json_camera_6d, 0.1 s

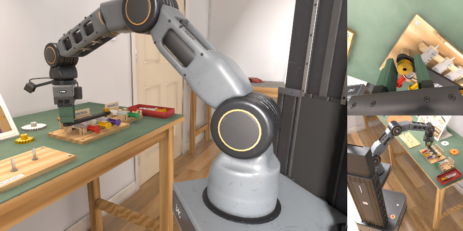R -332 5 753, -1 97 24, -29 -23 93, 33. Base. Camera 259, 1 -97 -24
{"arm": {"position": [-0.332, 0.005, 0.753], "rotation": [-0.957, 0.060, -0.284, -0.290, -0.233, 0.928], "gripper": 0.033}, "base": [0.000, 0.000, 0.000]}

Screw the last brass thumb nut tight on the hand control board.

{"arm": {"position": [-0.332, 0.005, 0.753], "rotation": [-0.719, 0.160, -0.676, -0.695, -0.180, 0.696], "gripper": 0.033}, "base": [0.000, 0.000, 0.000]}
